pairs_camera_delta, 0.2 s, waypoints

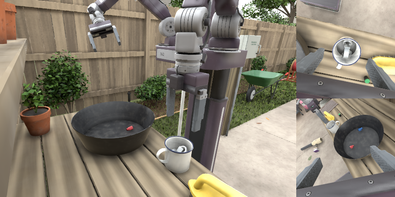R -201 -260 811, 35 84 -41, -94 32 -14, 110. L 101 60 494, -1 93 36, 55 31 -78, 96. Camera 386, 3 -94 -34

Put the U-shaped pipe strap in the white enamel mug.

R: position x=+0 y=+0 z=+0 rotation rx=+0.0 ry=+0.0 rz=+0.1 | L: position x=+17 y=-41 z=+10 rotation rx=+6.6 ry=+1.8 rz=-4.3 grip=+14
